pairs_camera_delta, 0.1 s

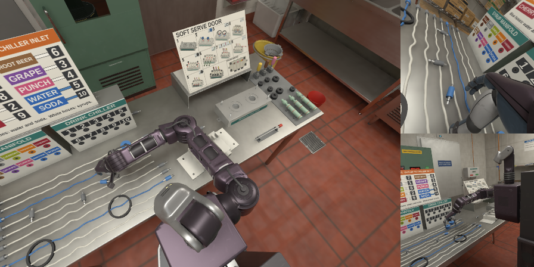R -390 176 828, -3 51 86, -97 -22 9, 64, tips 13 1 104, 20 78 105, 5 78 105, -8 34 56, -18 33 50. Base. Camera 1703, 4 -52 -86

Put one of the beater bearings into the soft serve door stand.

position x=-12 y=-46 z=+22 rotation rx=+0.1 ry=-0.1 rz=+0.1 grip=-1 thumb thumb_x=+0 thumb_y=+0 thumb_z=+0 index index_x=+0 index_y=+0 index_z=+0 middle middle_x=+0 middle_y=+0 middle_z=+0 ring ring_x=+0 ring_y=+0 ring_z=+0 little little_x=+0 little_y=+0 little_z=+0 | base forward=+0 left=+0 turn_left=+0.0
